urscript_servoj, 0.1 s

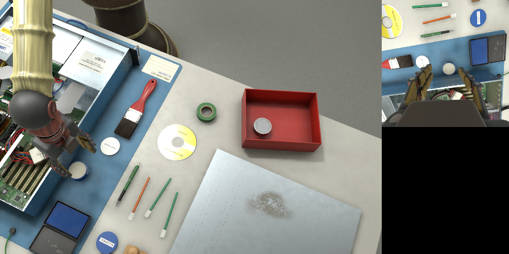R joints 21 66 12 39 4 62 -61, 814 -285 117, 4 4 -100, 62 -79 -1, 75. Torso joints 314. Camera 1207 -136 1032, -38 16 -91, 35 94 2
servoj([0.3683, 1.1453, 0.2013, 0.6804, 0.0618, 1.0866, -1.0619])
rq_move(111)
set_torso([0.314])

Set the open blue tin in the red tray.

servoj([0.3893, 1.2274, 0.1782, 0.6205, 0.0530, 1.0921, -1.0789])
